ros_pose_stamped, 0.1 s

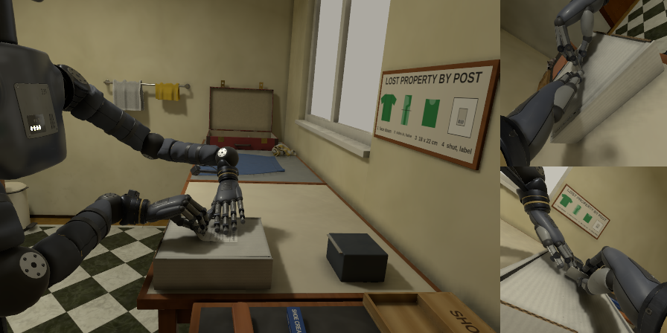R 484 13 100, 73 9 -67, 67 2 74, 0, tips 15 41 124, 21 52 126, 4 52 124, -12 47 121, -28 49 110. L 546 114 51, 16 -16 -97, 8 99 -15, 29, tips 56 -104 74, 27 -143 97, 4 -153 102, -17 -144 98, -40 -121 88. Base. Camera 556 -754 442, 5 97 -23, 100 -4 5
right_pose: {position: {x: 0.4841, y: 0.0132, z: 0.1003}, orientation: {x: 0.626, y: 0.667, z: 0.311, w: 0.258}}
right_gripper: {position: 0.0000}
right_thumb: {thumb_x: 0.0151, thumb_y: 0.0408, thumb_z: 0.1238}
right_index: {index_x: 0.0213, index_y: 0.0521, index_z: 0.1258}
right_middle: {middle_x: 0.0040, middle_y: 0.0519, middle_z: 0.1244}
right_ring: {ring_x: -0.0123, ring_y: 0.0466, ring_z: 0.1209}
right_little: {little_x: -0.0277, little_y: 0.0493, little_z: 0.1096}
left_pose: {position: {x: 0.5461, y: 0.1141, z: 0.0513}, orientation: {x: 0.035, y: 0.993, z: -0.077, w: 0.083}}
left_gripper: {position: 0.0294}
left_thumb: {thumb_x: 0.0557, thumb_y: -0.1039, thumb_z: 0.0745}
left_index: {index_x: 0.0268, index_y: -0.1432, index_z: 0.0966}
left_middle: {middle_x: 0.0039, middle_y: -0.1533, middle_z: 0.1020}
left_ring: {ring_x: -0.0175, ring_y: -0.1443, ring_z: 0.0977}
left_little: {little_x: -0.0396, little_y: -0.1208, little_z: 0.0880}
base: {forward: 0.0000, left: 0.0000, turn_left: 0.000}

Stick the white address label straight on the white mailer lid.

right_pose: {position: {x: 0.4850, y: 0.0120, z: 0.0980}, orientation: {x: 0.625, y: 0.668, z: 0.311, w: 0.257}}
right_thumb: {thumb_x: 0.0136, thumb_y: 0.0475, thumb_z: 0.1216}
right_index: {index_x: 0.0203, index_y: 0.0453, index_z: 0.1227}
right_middle: {middle_x: 0.0044, middle_y: 0.0476, middle_z: 0.1224}
right_ring: {ring_x: -0.0121, ring_y: 0.0451, ring_z: 0.1200}
right_little: {little_x: -0.0276, little_y: 0.0492, little_z: 0.1096}
left_pose: {position: {x: 0.5468, y: 0.1139, z: 0.0465}, orientation: {x: 0.035, y: 0.993, z: -0.076, w: 0.083}}
left_gripper: {position: 0.0292}
left_thumb: {thumb_x: 0.0556, thumb_y: -0.1040, thumb_z: 0.0744}
left_index: {index_x: 0.0268, index_y: -0.1421, index_z: 0.0977}
left_middle: {middle_x: 0.0040, middle_y: -0.1534, middle_z: 0.1020}
left_ring: {ring_x: -0.0179, ring_y: -0.1439, ring_z: 0.0979}
left_little: {little_x: -0.0393, little_y: -0.1223, little_z: 0.0855}
